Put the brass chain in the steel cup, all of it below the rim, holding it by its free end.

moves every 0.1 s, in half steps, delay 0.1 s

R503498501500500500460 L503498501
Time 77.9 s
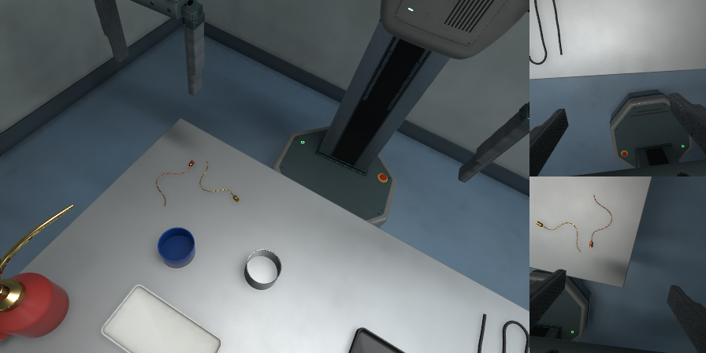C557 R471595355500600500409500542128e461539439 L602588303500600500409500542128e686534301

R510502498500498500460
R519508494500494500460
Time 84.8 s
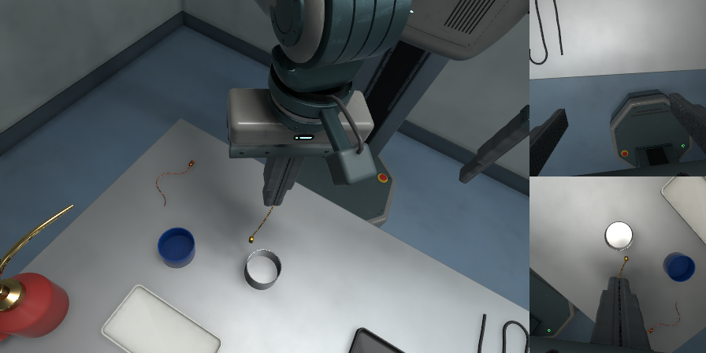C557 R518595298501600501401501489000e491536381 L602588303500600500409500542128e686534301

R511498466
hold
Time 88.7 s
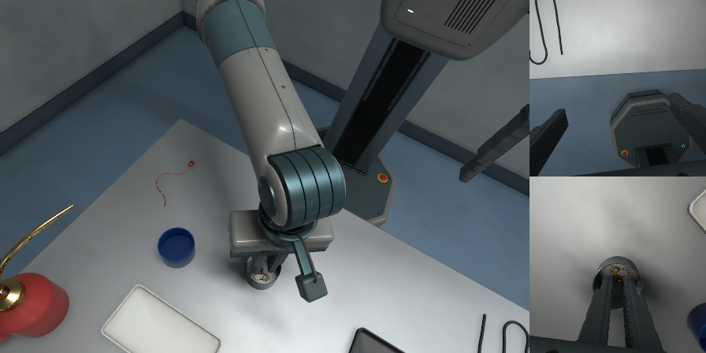C557 R519635289500600500401500489014e498558372 L602588303500600500409500542128e686534301

hold
R499494503
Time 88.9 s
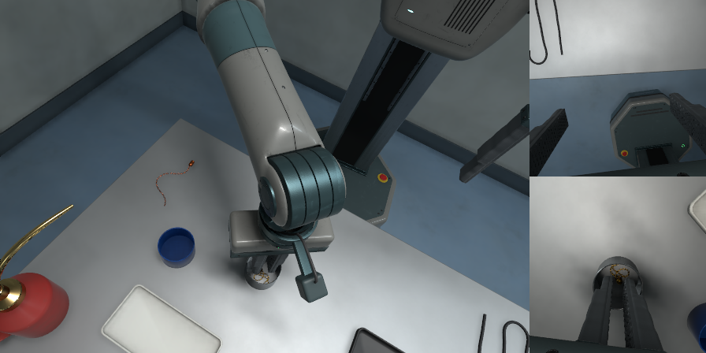C557 R519635289500600501401500489014e498558371 L602588303500600500409500542128e686534301

R499486503
R499472503
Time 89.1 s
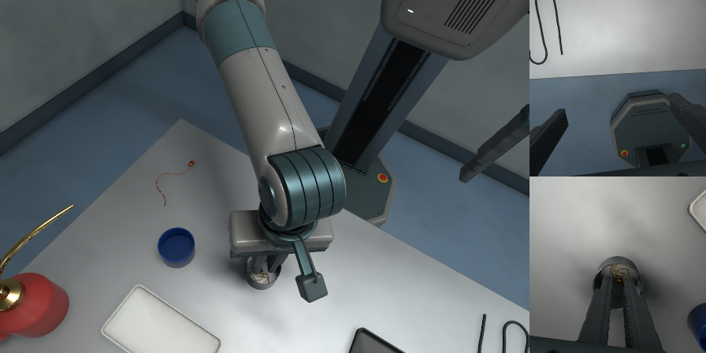C557 R519635289500600501401500489014e498558371 L602588303500600500409500542128e686534301

R502454504
R502434504
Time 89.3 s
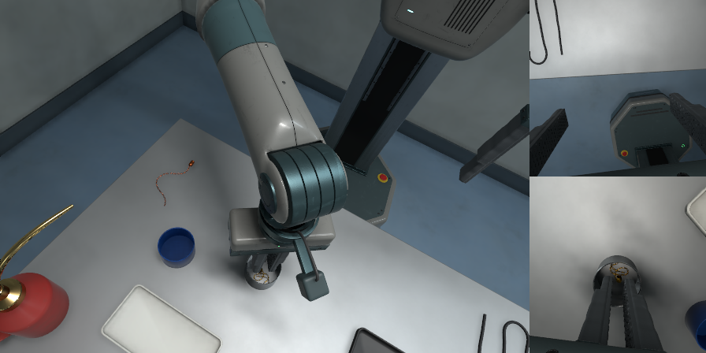C557 R519633289500600500401500489014e498557372 L602588303500600500409500542128e686534301

R502416504500500500540
R501404502500500500540
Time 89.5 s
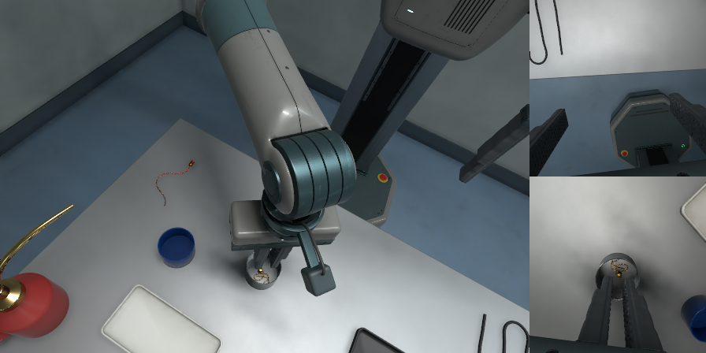C557 R519627289500600500401500489017e498554372 L602588303500600500409500542128e686534301

R502398504500500500528e512444497
R500410504
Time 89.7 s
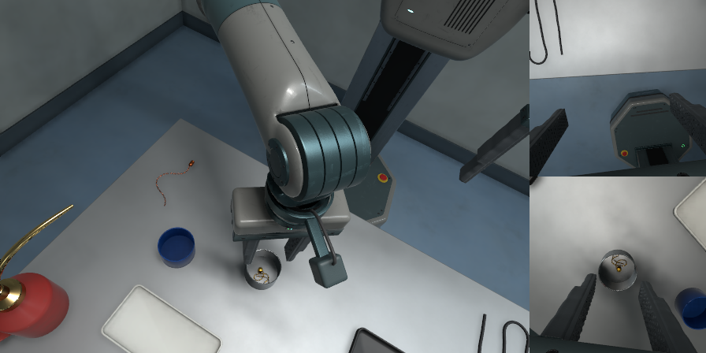C557 R519621289500600500401500489054e498550372 L602588303500600500409500542128e686534301

R500432504
R500460504
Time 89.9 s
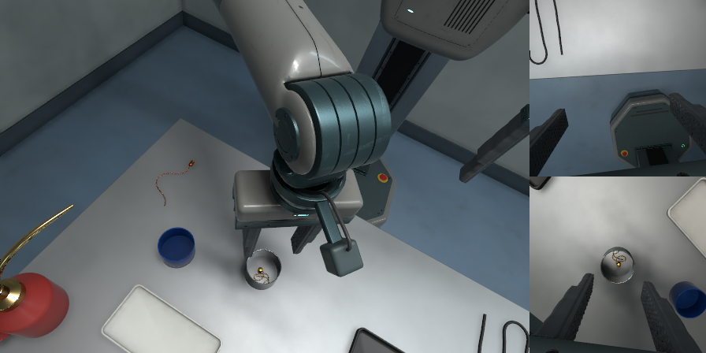C557 R519613289500600500401500489060e498545373 L602588303500600500409500542128e686534301

R501480502
hold
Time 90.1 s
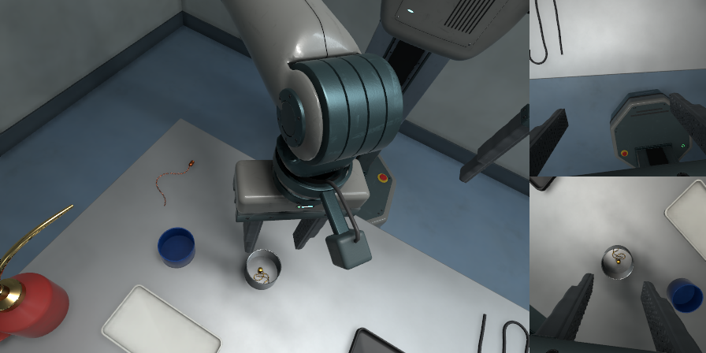C557 R519609290500600500401500489060e499543373 L602588303500600500409500542128e686534301

hold
hold
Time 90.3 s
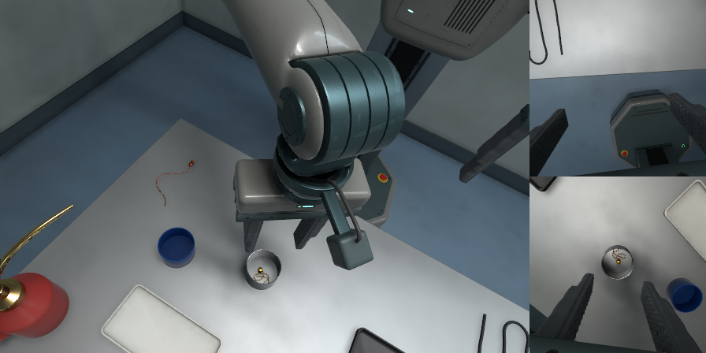C557 R519608289500600500401500489060e499542373 L602588303500600500409500542128e686534301

hold
hold
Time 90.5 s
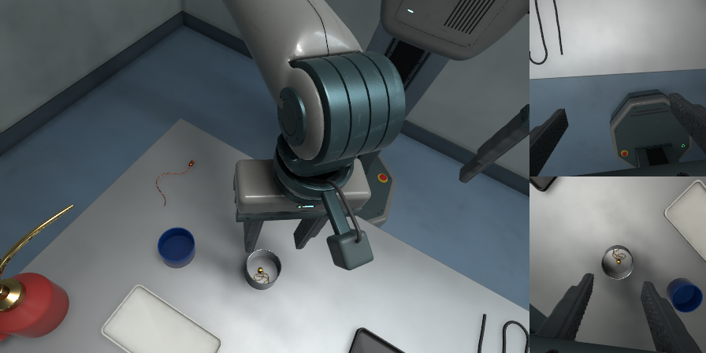C557 R519608289500600500401500489060e499542373 L602588303500600500409500542128e686534301

hold
hold
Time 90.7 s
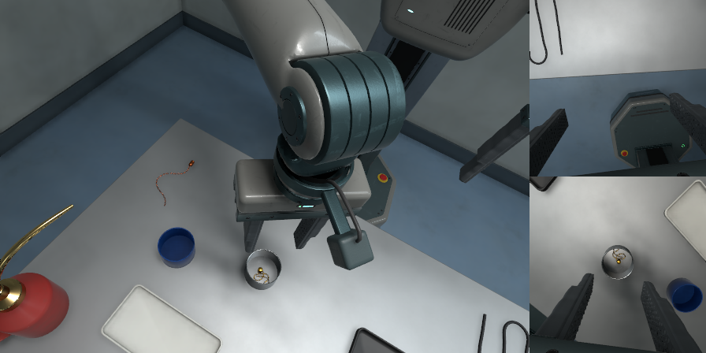C557 R519608290500600500401500489060e499542373 L602588303500600500409500542128e686534301

hold
hold
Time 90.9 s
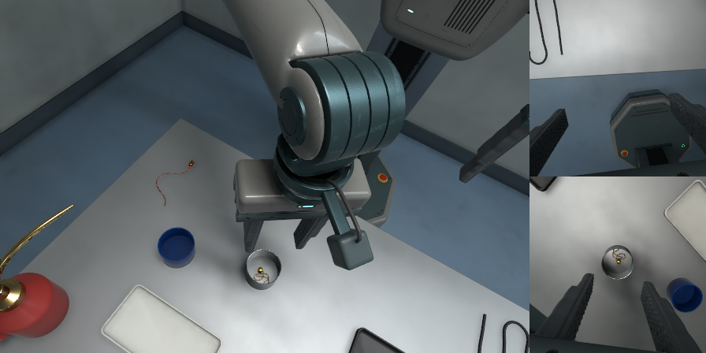C557 R519608290500600500401500489060e499542373 L602588303500600500409500542128e686534301

done
